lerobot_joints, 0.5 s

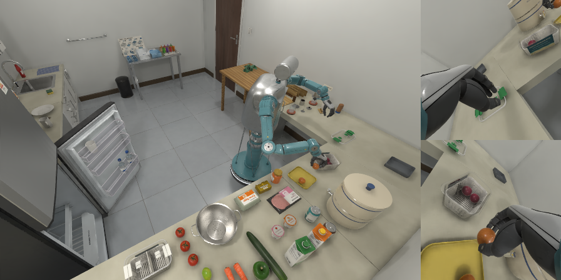R joints 31 50 -22 105 52 -70 1, 514 -322 876, -1 -7 -100, 91 42 -4, 40, tips 15 18 124, 22 73 125, 4 73 125. L joints 58 64 -54 116 61 -53 19, 516 248 958, 13 -7 -99, -86 49 -14, 14, tips 15 -32 125, 21 -61 126, 4 -61 125. Torso joints 299. Base. Camera 262 -1455 1950, -35 64 -68, 88 47 -1
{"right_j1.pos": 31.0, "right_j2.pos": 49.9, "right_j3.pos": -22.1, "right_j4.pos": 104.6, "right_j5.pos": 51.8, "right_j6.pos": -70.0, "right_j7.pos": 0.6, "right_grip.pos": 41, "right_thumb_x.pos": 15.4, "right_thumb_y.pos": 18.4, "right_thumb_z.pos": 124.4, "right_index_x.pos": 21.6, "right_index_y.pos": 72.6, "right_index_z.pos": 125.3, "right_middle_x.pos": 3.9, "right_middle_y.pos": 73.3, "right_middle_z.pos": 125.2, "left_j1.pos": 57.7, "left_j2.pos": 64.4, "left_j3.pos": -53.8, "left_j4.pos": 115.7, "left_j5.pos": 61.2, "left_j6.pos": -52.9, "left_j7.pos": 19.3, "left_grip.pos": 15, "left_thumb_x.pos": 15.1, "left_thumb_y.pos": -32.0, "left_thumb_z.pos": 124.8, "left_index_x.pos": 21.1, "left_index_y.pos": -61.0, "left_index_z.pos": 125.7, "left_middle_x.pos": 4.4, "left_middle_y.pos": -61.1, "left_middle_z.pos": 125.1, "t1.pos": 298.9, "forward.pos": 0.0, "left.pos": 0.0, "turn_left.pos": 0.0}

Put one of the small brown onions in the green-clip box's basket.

{"right_j1.pos": 49.7, "right_j2.pos": 39.5, "right_j3.pos": -32.8, "right_j4.pos": 94.7, "right_j5.pos": 58.3, "right_j6.pos": -82.0, "right_j7.pos": -15.3, "right_grip.pos": 26, "right_thumb_x.pos": 16.4, "right_thumb_y.pos": 32.6, "right_thumb_z.pos": 122.2, "right_index_x.pos": 21.1, "right_index_y.pos": 63.7, "right_index_z.pos": 123.6, "right_middle_x.pos": 4.0, "right_middle_y.pos": 68.6, "right_middle_z.pos": 124.2, "left_j1.pos": 57.7, "left_j2.pos": 64.5, "left_j3.pos": -53.8, "left_j4.pos": 115.7, "left_j5.pos": 61.3, "left_j6.pos": -52.8, "left_j7.pos": 19.3, "left_grip.pos": 15, "left_thumb_x.pos": 15.1, "left_thumb_y.pos": -32.1, "left_thumb_z.pos": 124.8, "left_index_x.pos": 21.1, "left_index_y.pos": -61.0, "left_index_z.pos": 125.7, "left_middle_x.pos": 4.4, "left_middle_y.pos": -61.0, "left_middle_z.pos": 125.1, "t1.pos": 298.9, "forward.pos": 0.0, "left.pos": -0.2, "turn_left.pos": 0.0}
